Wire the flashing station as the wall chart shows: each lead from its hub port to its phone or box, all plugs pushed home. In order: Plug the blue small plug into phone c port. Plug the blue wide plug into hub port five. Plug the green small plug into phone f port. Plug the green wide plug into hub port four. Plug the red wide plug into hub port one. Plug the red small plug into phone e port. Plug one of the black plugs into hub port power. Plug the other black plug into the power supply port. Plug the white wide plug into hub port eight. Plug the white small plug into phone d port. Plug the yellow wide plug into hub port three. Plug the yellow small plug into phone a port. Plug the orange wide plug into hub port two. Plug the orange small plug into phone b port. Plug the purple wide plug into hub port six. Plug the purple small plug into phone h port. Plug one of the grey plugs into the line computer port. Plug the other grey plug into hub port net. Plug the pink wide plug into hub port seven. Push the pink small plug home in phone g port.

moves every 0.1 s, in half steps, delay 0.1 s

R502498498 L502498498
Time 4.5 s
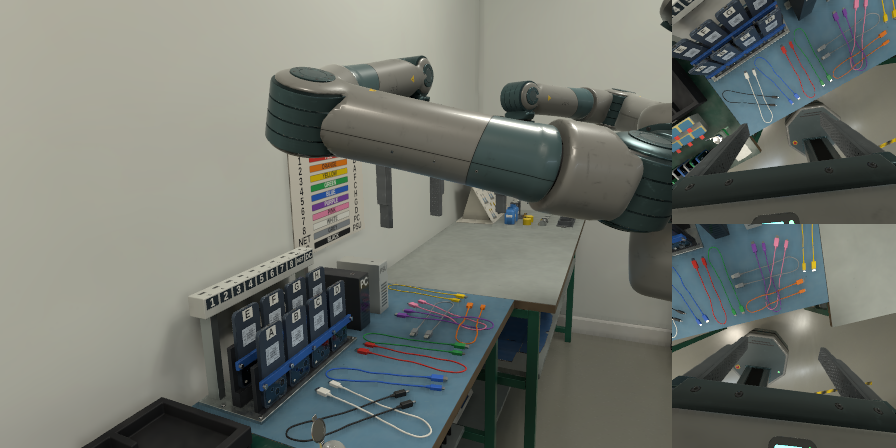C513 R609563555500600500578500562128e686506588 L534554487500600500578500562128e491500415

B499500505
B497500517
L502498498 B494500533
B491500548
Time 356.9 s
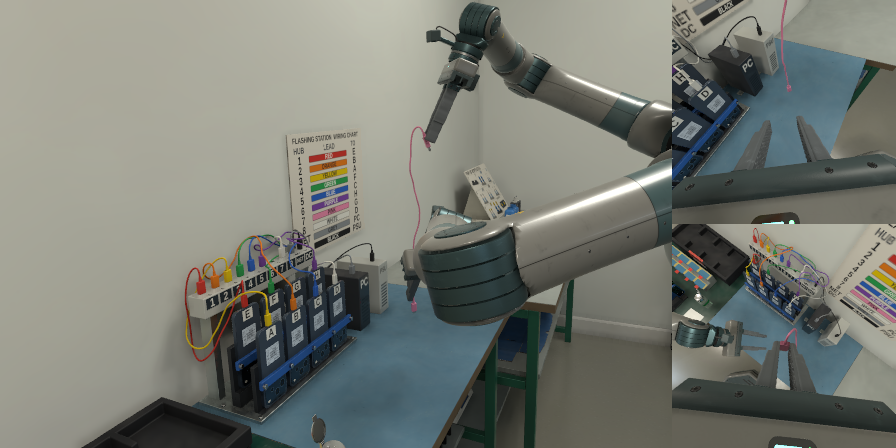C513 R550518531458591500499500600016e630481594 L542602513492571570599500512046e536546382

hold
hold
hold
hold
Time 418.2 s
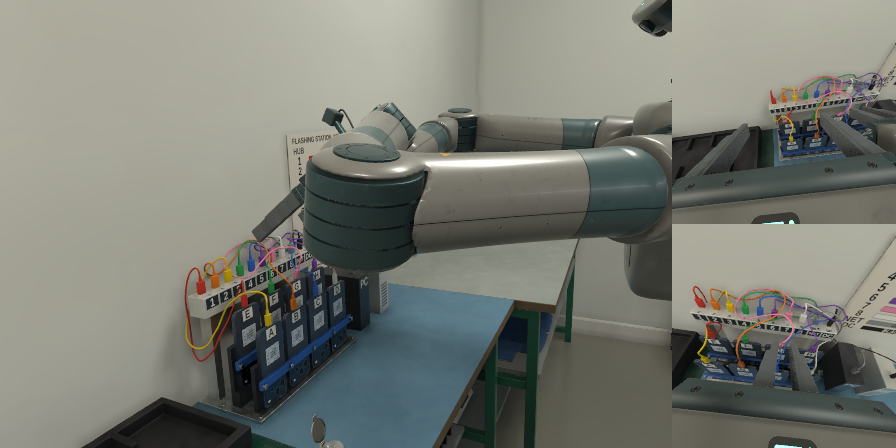C513 R481573518434565538550499587020e575515560 L472549469431560540550499587128e506521360

R483552511
R487540508
R493528505
R496514503
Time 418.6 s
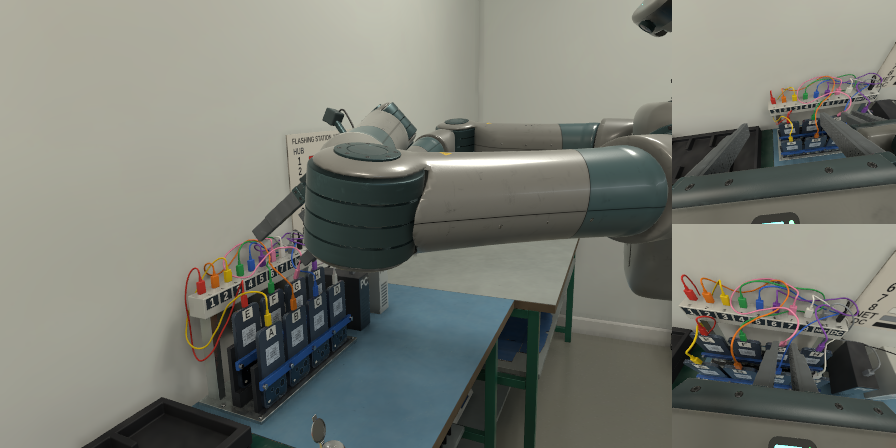C513 R478581519434565538549500587020e574521560 L472549470431560540550500587128e506521360

hold
hold
hold
R497500507
R489504510
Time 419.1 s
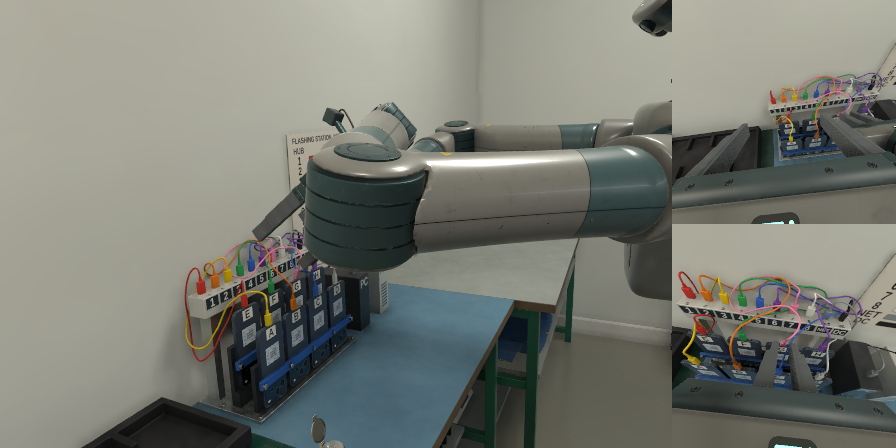C513 R477582519434565538549500587020e574521560 L472549470431560540550499587128e506521360

R480508515
R474510516498500500500
R478512514
R484516513
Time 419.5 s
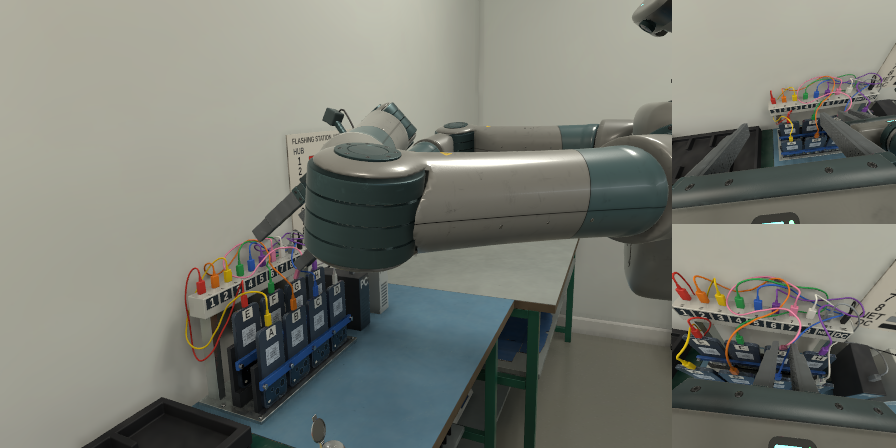C513 R474583521434565538549500587020e573522559 L472549470431560540550499587128e506521360

R489520508
R493522505
R497520505
R499516504
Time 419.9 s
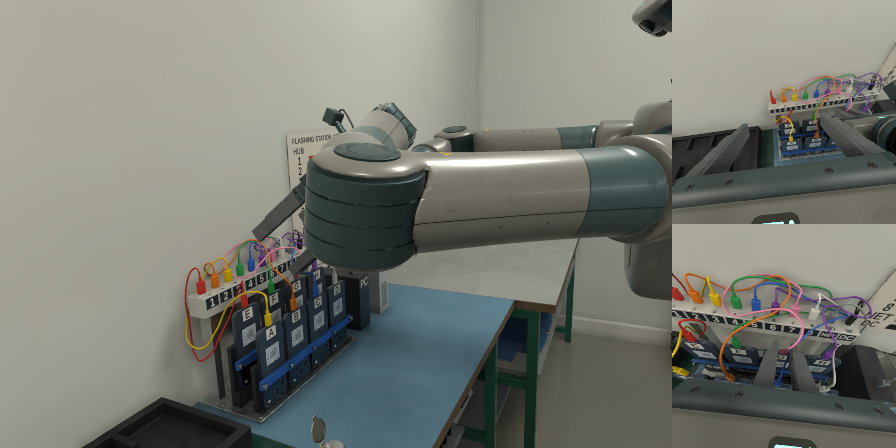C513 R471587523434565537549500587020e573526558 L472549470431560540550500587128e506521360

hold
hold
hold
R504498501500500500490
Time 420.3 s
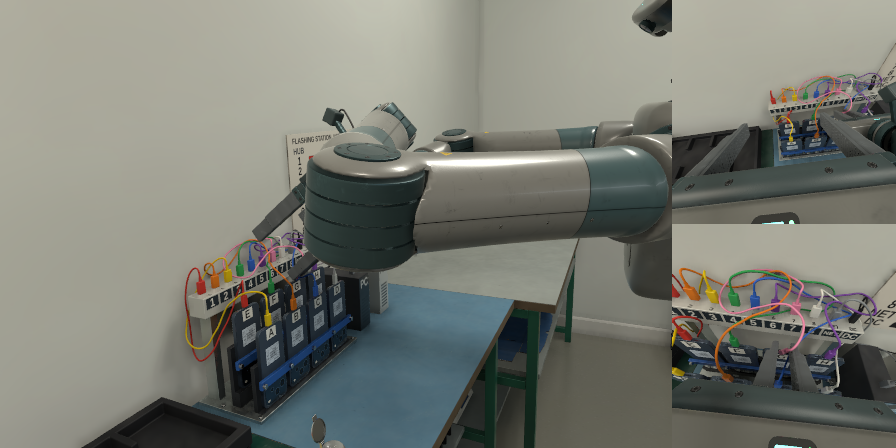C513 R470589523434565537549500587020e573526558 L472549470431560540550499587128e506521360

R504498501500500500490
R502498502500500500491
R502498500500500500493
R502498500500500500493
R502498500500500500493
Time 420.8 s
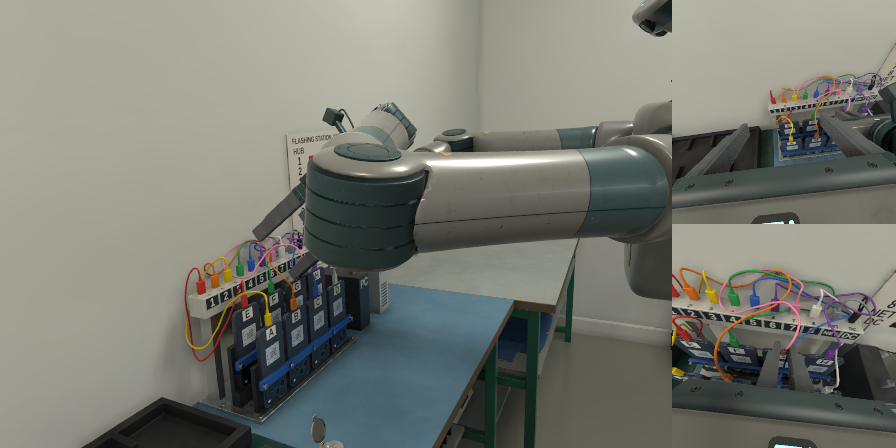C513 R470589523434565537549500587014e573526558 L472549470431560540550499587128e506521360

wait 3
R504494499
R506490499500500498500
R506486499497500496500
R506484499492500489500
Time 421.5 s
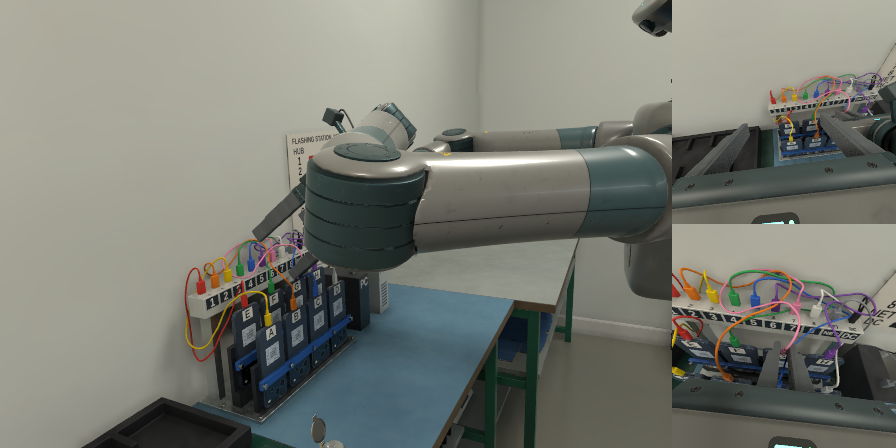C513 R471589523434565537549500587014e573526558 L472550470431560540550499587128e506521360

R506486499489500483500
R506486499486500476500
R508488497484500472500
R508488497483500470500
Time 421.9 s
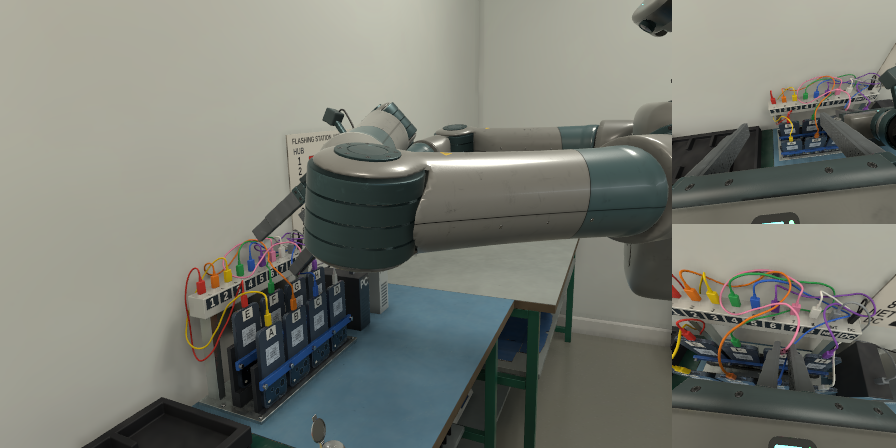C513 R471586523442574533549500587014e572522558 L472549470431560540550500587128e506521360

R507488495484500472500
R506490497486500478500
R506492497492498485500
hold
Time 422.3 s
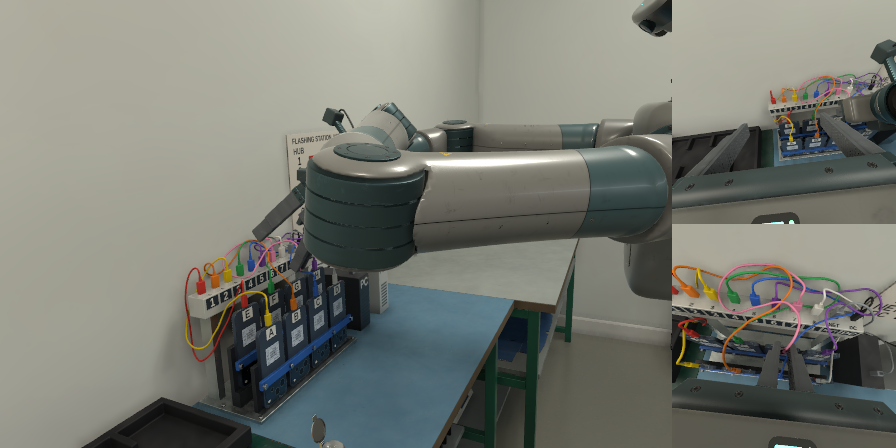C513 R472585522454585526549500587014e571520556 L472549469431560540550500587128e506521360

hold
hold
hold
R502498502500506500500 L499496492
R502498502500510498500 L491496483
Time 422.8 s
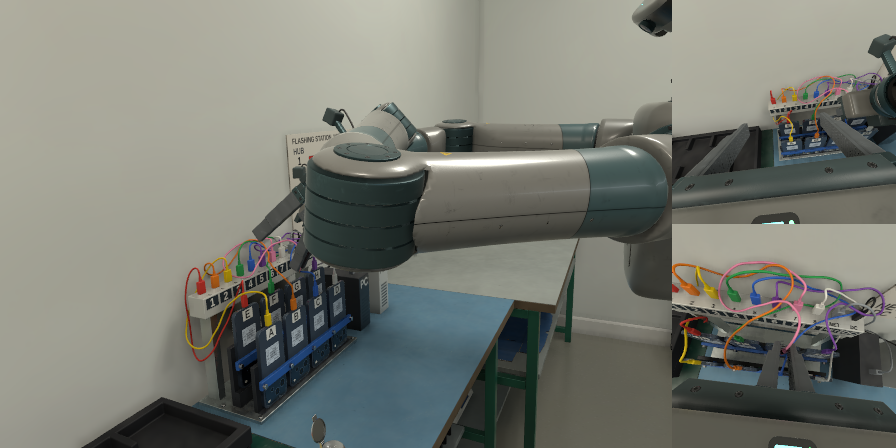C513 R472584522456586525549500587014e571520555 L472549470431560540550500587128e506521360

R500498502500520498500 L482498464
R500500500499526496500 L474498449
R500500498499534496500 L468498440
R500500500499536496500 L468498440
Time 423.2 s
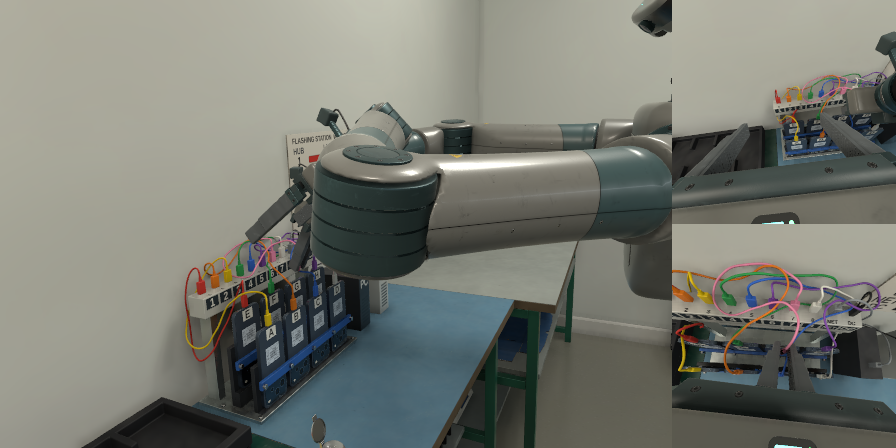C513 R471585522461587529559499581014e568520549 L468549463431560540550500587128e509522351

R500500500499538496500 L474498451
R500500502497538496500 L485498466
R502502500497540496500 L493498481
R502502500497540496500
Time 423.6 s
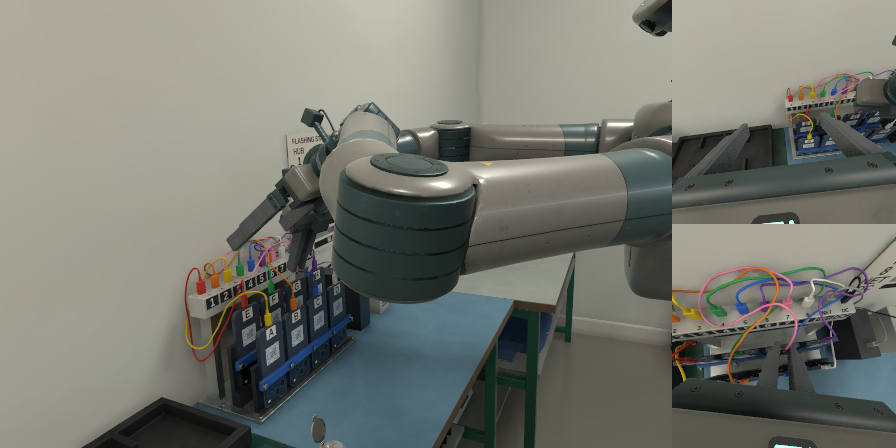C513 R471585522470589535574498567014e565520542 L463549455431560540550499587128e513523345

R502500498497538496500
R502500498498534498500
R502498498500526498500
R504498499500518498500
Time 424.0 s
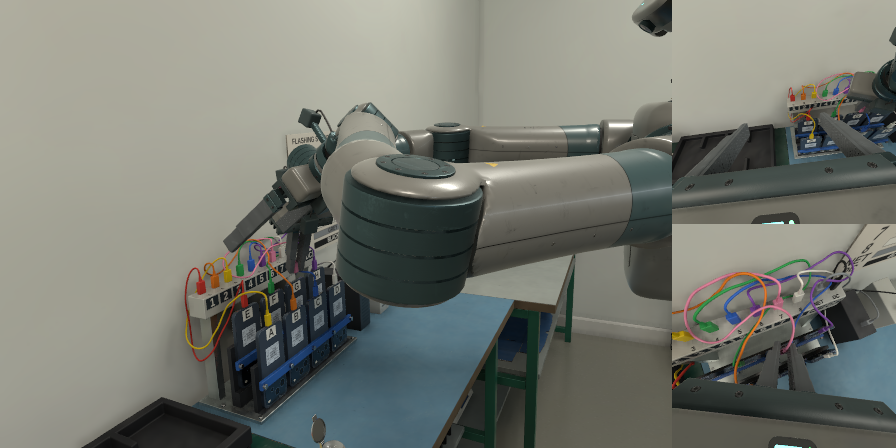C513 R470586522481590539587498548014e561521531 L463550454431560540550499587128e513523344

R504498501500510500500
hold
hold
hold
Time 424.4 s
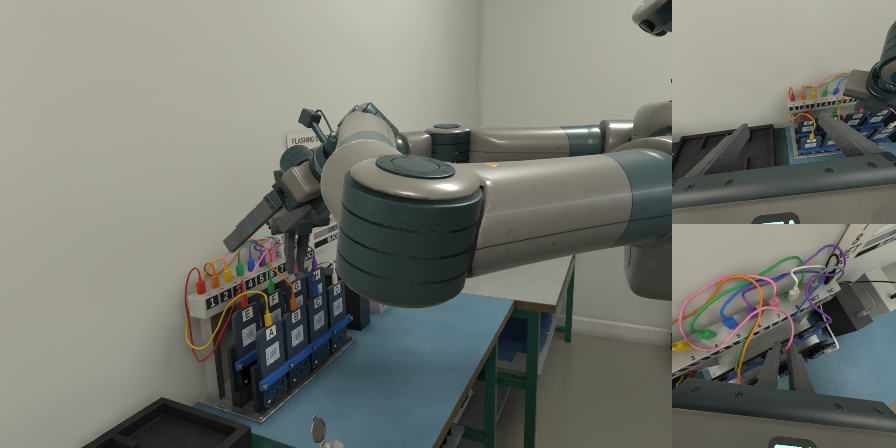C513 R470586521485590541591497541014e560522527 L463550454431560540550499587128e513523344

hold
R501504506
R498510512
R498514514
R500512512
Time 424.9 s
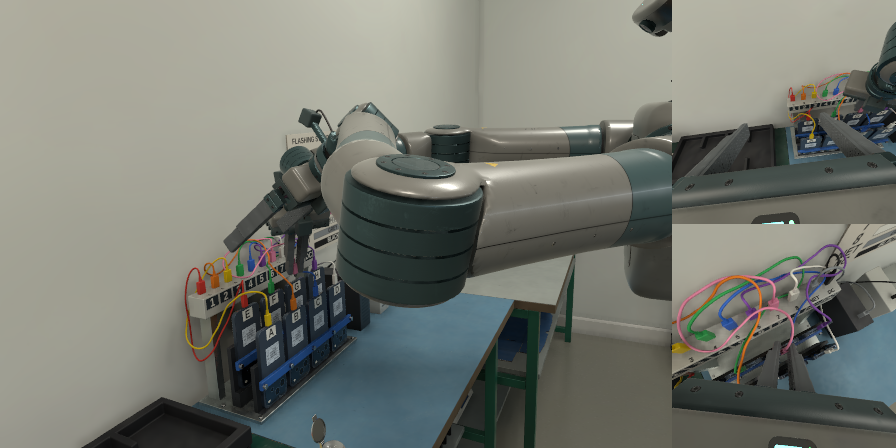C513 R470587522485590541591497541014e560522527 L463549454431560540550499587128e513523344

R502510510500500500500
R501506508
R501504506
R501504506
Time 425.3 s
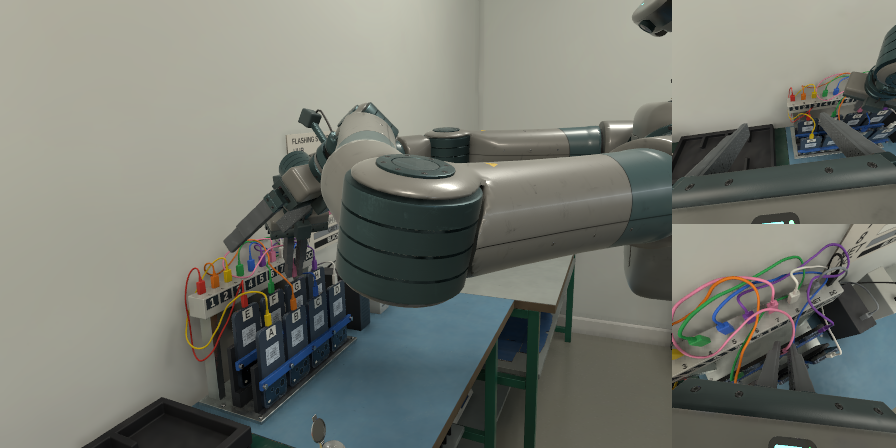C513 R469589524485590541591497541014e560524527 L463549454431560540550499587128e513523344

R503506504
R503510504
R502512502500500502500
R504516501501500504500
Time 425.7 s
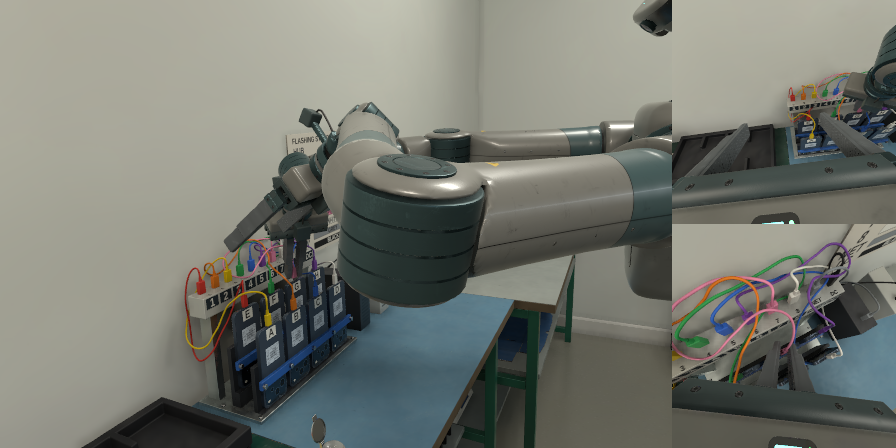C513 R469590525485590541591497541014e560524526 L463549454431560540550499587128e513523344

R504518501503500504500
R504520499503500506500
R504522499
R504518501501500504500
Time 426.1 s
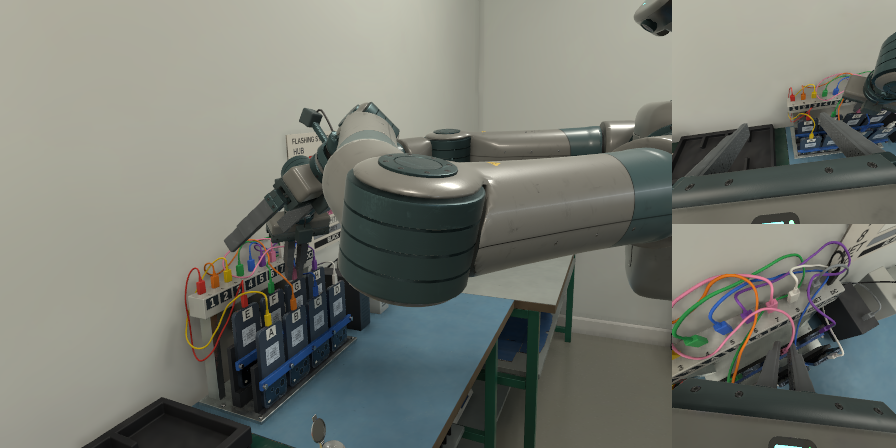C513 R469591524483589542591498541014e560525528 L463549454431560540550500587128e513523344

hold
L500498502
hold
hold
hold
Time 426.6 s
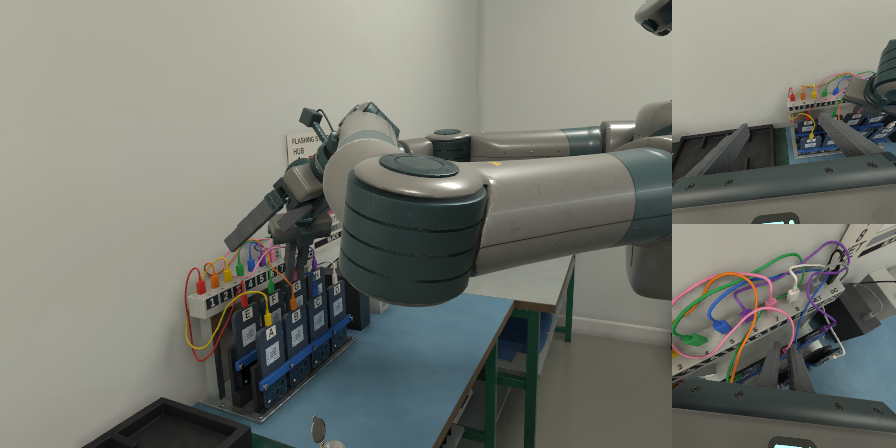C513 R469591524481588543591500541014e561525529 L463549454431560540550499587128e513523344

R502512500
R502506500
R502500500
R502496500
R502494500
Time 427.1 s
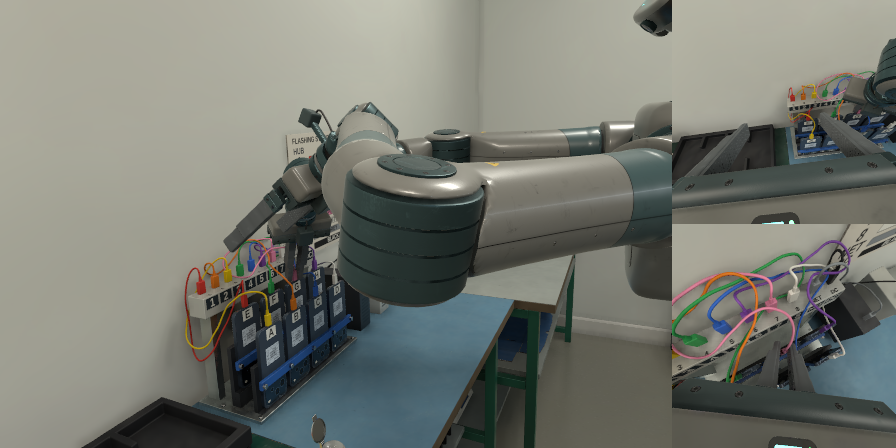C513 R469591524482588543591499541014e560525529 L463549454431560540550499587128e513523344

hold
R502492500
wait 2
R502494500
R502494500500500502511
R502496500
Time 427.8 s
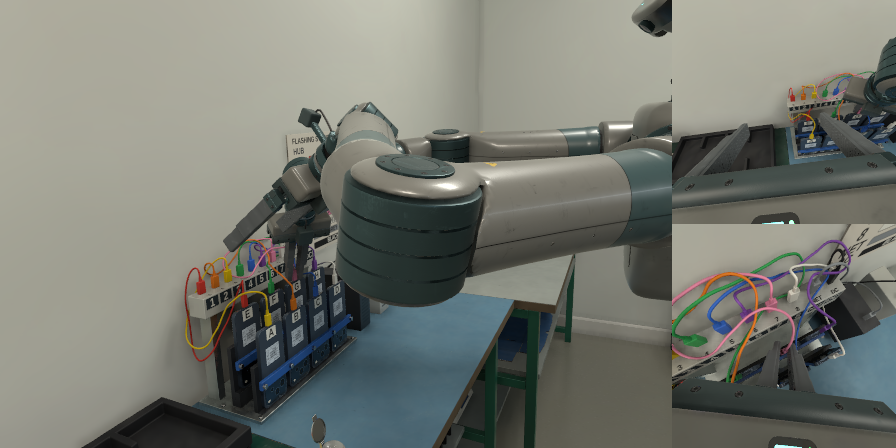C513 R469591524482589542591499541014e560525529 L463549454431560540550499587128e513523344

hold
R504494499
R507484495
R510466488
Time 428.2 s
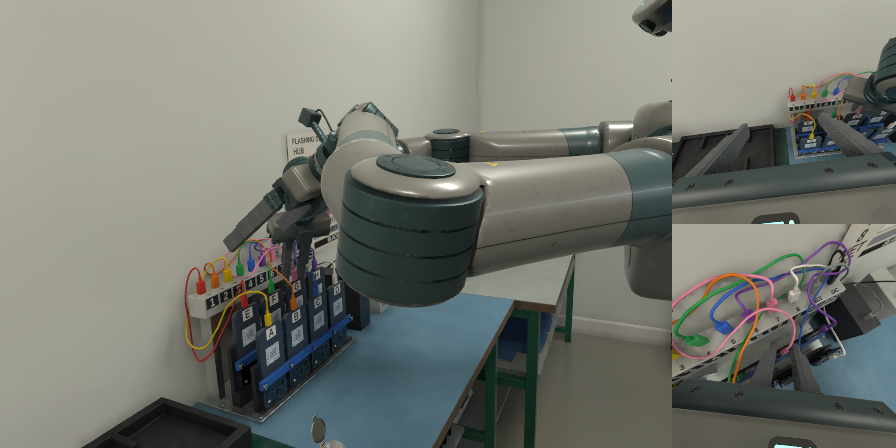C513 R469591524481589543591500541025e560524529 L463549454431560540550499587128e513523344

R513448482
R515428479500498500500
R519414481502496502540
R536406494507488503540
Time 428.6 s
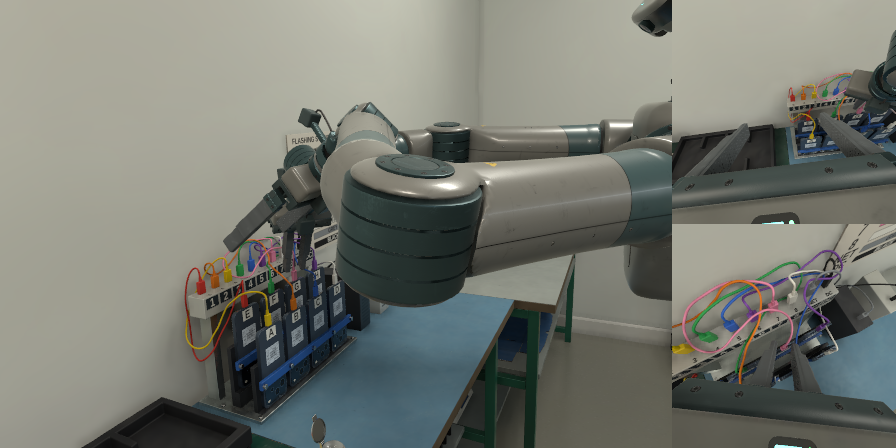C513 R471581521481588543591500541027e561517530 L463549454431560540550499587128e513523344

R552406510513480506540e531444572
R567418526518472511540e544450600
R578434532520466513540
R585446537521462515523
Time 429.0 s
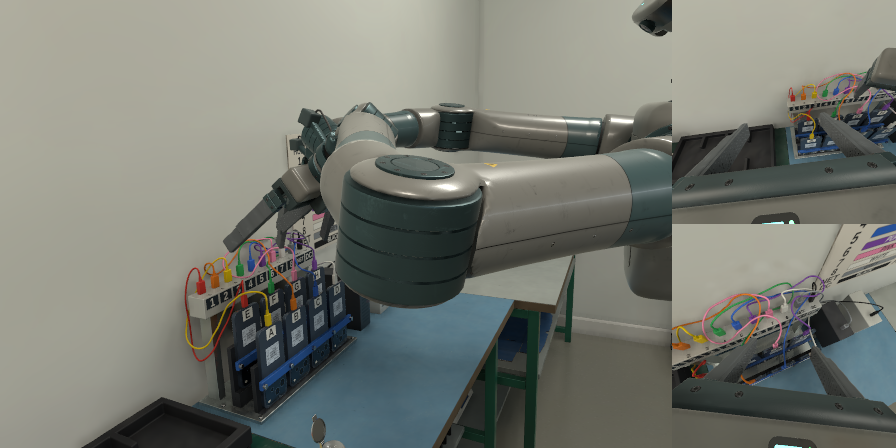C513 R477568522473585546586500551105e566509541 L463549454431560540550499587128e513523344

R593446538523458517500
R600446541523454521500
R603444541524452523500
R601444539520454523500
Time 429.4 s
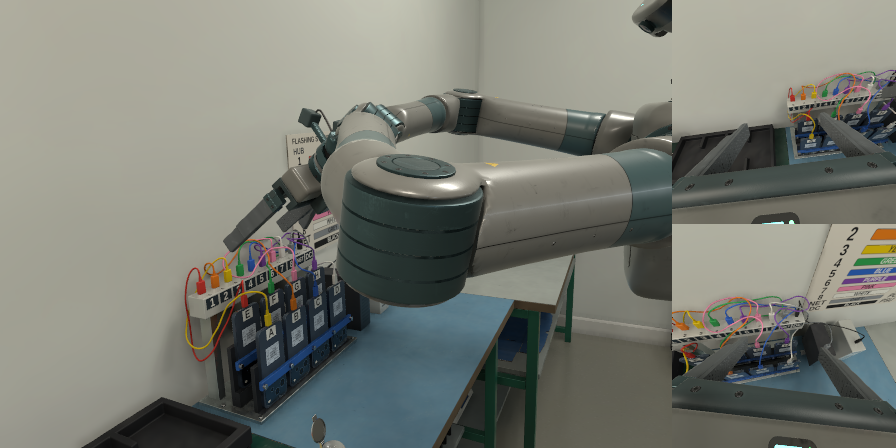C513 R492558528452574547571501570128e579501562 L463549454431560540550499587128e513523344

R584454529515462518500
R560468521510474513500
R534484511507484507500
hold
